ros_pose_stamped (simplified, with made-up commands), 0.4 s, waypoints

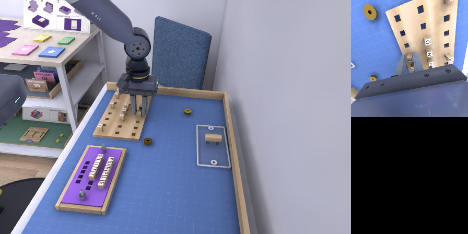R 543 136 47, 0 -1 -100, -100 0 0, 21. Base. Camera 689 -509 518, -4 80 -60, 100 8 5
pose: {position: {x: 0.5427, y: 0.1365, z: 0.0472}, orientation: {x: 0.705, y: -0.709, z: 0.001, w: 0.002}}
gripper: {position: 0.0206}
base: {forward: 0.0000, left: 0.0000, turn_left: 0.000}

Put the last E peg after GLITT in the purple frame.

pose: {position: {x: 0.5424, y: 0.1365, z: 0.0477}, orientation: {x: 0.705, y: -0.709, z: 0.001, w: 0.002}}
gripper: {position: 0.0000}
base: {forward: -0.0002, left: 0.0000, turn_left: 0.000}
